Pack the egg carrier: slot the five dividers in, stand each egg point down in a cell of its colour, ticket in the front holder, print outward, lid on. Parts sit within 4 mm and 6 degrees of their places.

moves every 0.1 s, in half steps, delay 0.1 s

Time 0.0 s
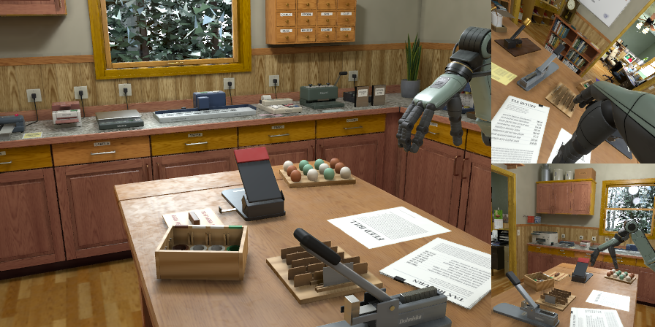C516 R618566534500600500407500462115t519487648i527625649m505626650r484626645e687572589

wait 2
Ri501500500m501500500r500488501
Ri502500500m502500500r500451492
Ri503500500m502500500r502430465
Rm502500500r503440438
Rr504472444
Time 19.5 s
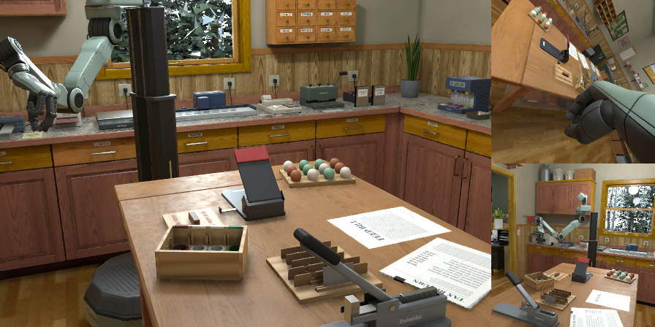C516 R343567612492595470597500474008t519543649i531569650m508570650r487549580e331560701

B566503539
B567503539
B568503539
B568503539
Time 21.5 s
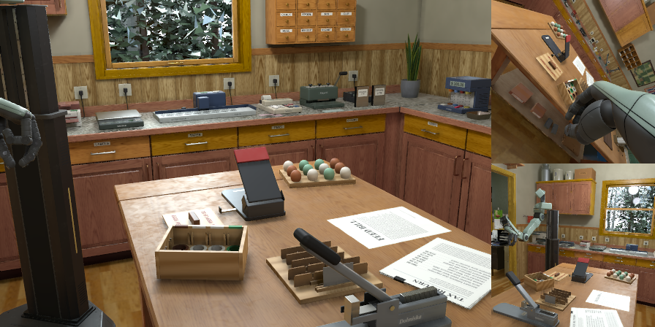C516 R375567511511595471594500535008t519543649i531569650m508570650r487549580e314560577

B557502534
B555502533
B554502532
B552502530
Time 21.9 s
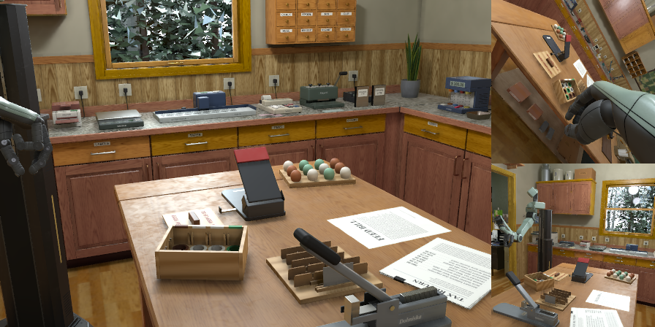C516 R387567497514595473589500545008t519543649i531569650m508570650r487549580e319560556

B550502529
B548501527
B546501526
B544501526
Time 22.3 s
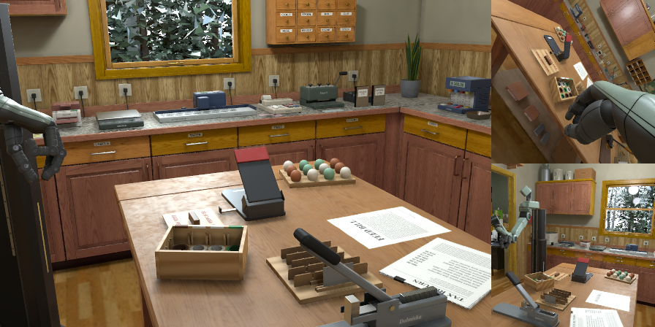C516 R398567485517595474585500553008t519543649i531569650m508570650r487549580e325560537

B542501525
B540501522
B537501521
B534501520
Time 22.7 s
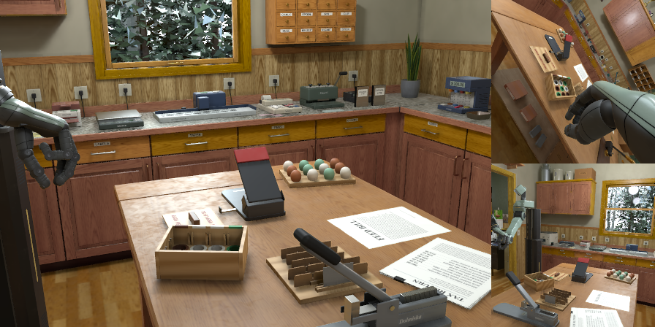C516 R409567476519595476580500560008t519543649i531569650m508570650r487549580e332560522

R498498501 B532501518
R498498501 B530501516
B527500515
B525500513
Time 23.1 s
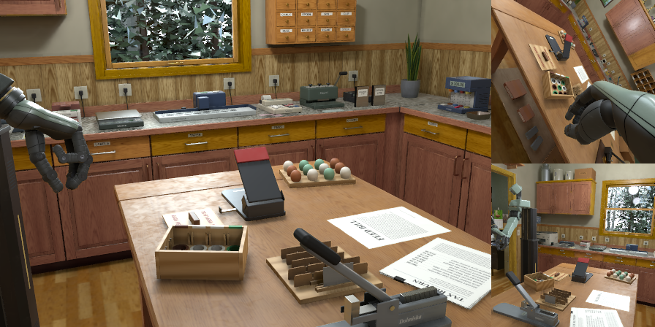C516 R417567470520595477576500565008t519543649i531569650m508570650r487549580e337560511

B522500512
B519500512
B516500511
B514500509
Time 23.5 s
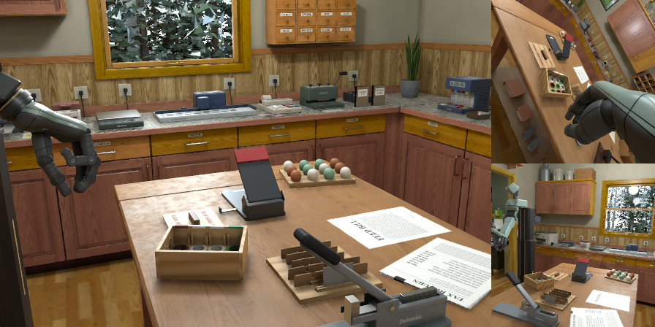C516 R423567466521595478574500568008t519543649i531569650m508570650r487549580e341560504

B511500508
B509500506
B506500505
hold
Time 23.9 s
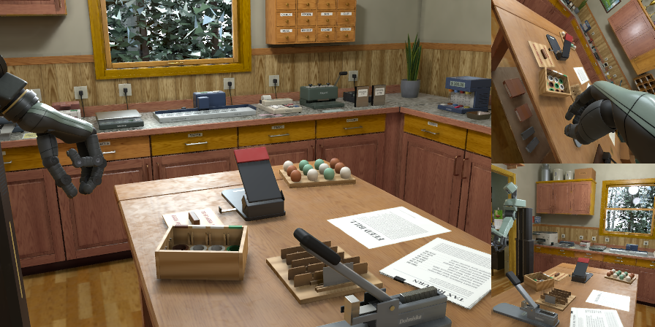C516 R426567463521595478572500569008t519543649i531569650m508570650r487549580e344560500

R498500501
hold
hold
hold
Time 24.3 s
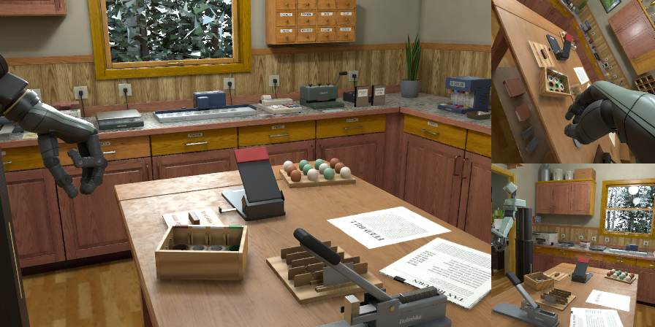C516 R426567464522595478572500569008t519543649i531569650m508570650r487549580e344560500

hold
B502500501
B506500505
B512500511
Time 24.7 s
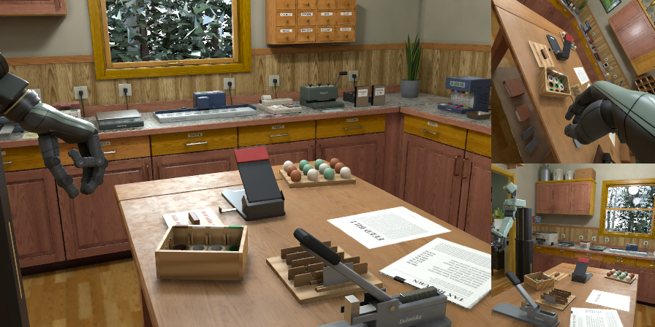C516 R427567464522595478572500570008t519543649i531569650m508570650r487549580e345560499

B518500516
B524500520
R502502499 B529501525
B535501531
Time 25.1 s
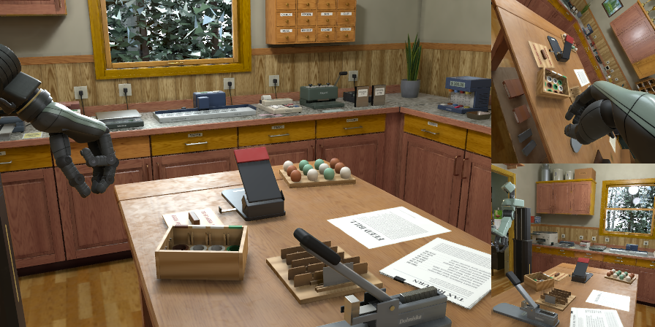C516 R433567464523595479568500573008t519543649i531569650m508570650r487549580e349560495

B540501535
B544501539
B548502544
B552502548
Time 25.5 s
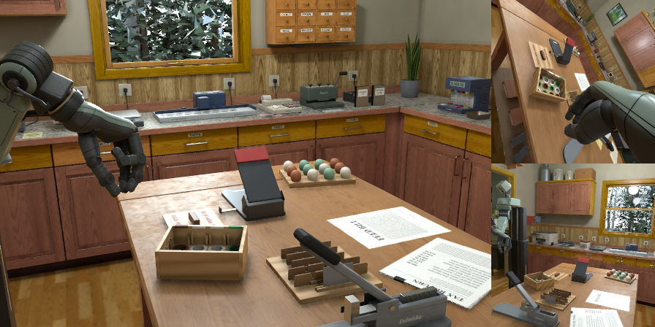C516 R450567464525595482559500581008t519543649i531569650m508570650r487549580e365560484

R503500501 B556502550
R503500501 B559503553
B561503556
B562503557
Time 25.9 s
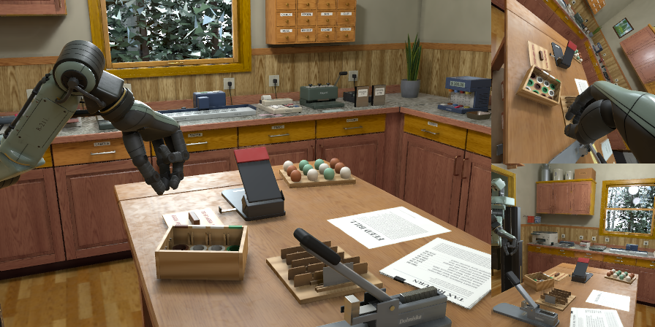C516 R469567467527595486547500588008t519543649i531569650m508570650r487549580e379560476

B564504558
B564504559
B565504557
B564504557
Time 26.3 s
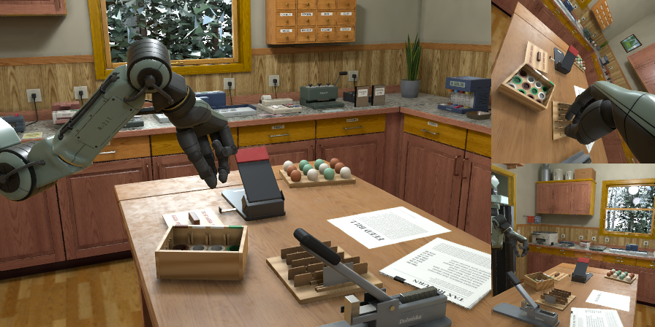C516 R492567476529595491530500595008t519543649i531569650m508570650r487549580e402560468

B563504556
B561503554
B559503552
B556503552
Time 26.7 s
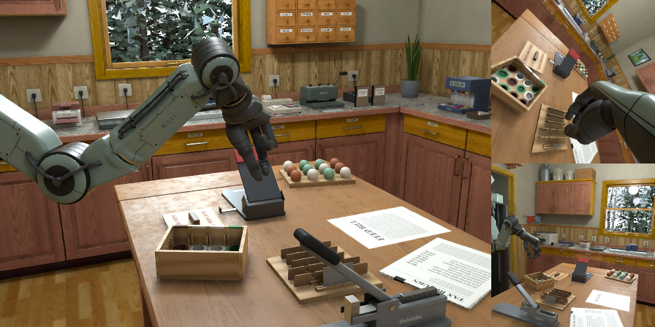C516 R515567488531595497511500599008t519543649i531569650m508570650r487549580e432560463

B553503549
B550503545
B546502541
B541502536
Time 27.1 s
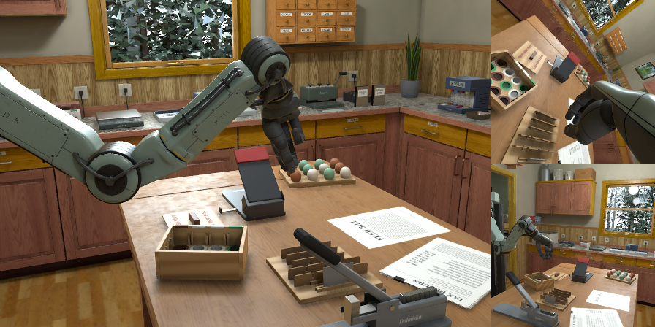C516 R529567500531595501498500600008t519543649i531569650m508570650r487549580e447560464

B536502532
B531502527
B526501521
R499500498 B520501515
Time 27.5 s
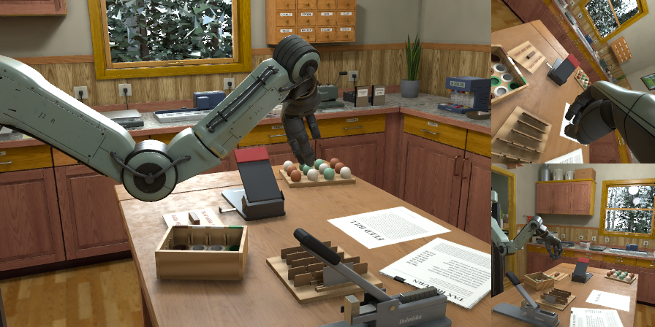C516 R539567511530595504487500599008t519543649i531569650m508570650r487549580e461560466

B514501510
B508501506
hold
hold
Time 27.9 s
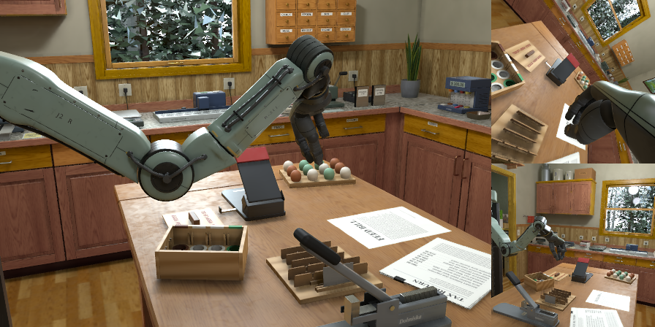C516 R544567513530595505484500599008t519543649i531569650m508570650r487549580e467560466

R497498499
hold
hold
hold
